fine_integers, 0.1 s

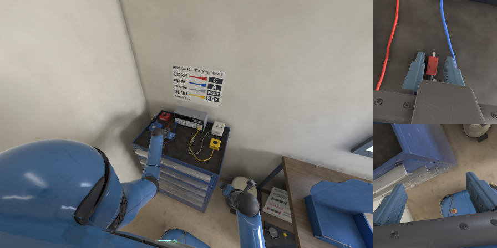R 406 -60 69, 43 17 -89, -18 -95 -27, 94. L 654 442 22, 68 4 -73, 6 -100 0, 33. Base. Camera 104 36 768, 66 32 -68, 44 -90 0
40628,-5989,6891,-28269,3407,-6142,9400,65413,44238,2159,-29002,-929,-11374,3278,0,0,0

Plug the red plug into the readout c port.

40649,-6002,6878,-28268,3407,-6142,9400,64856,44134,2121,-29020,-925,-11364,3278,14,1,1
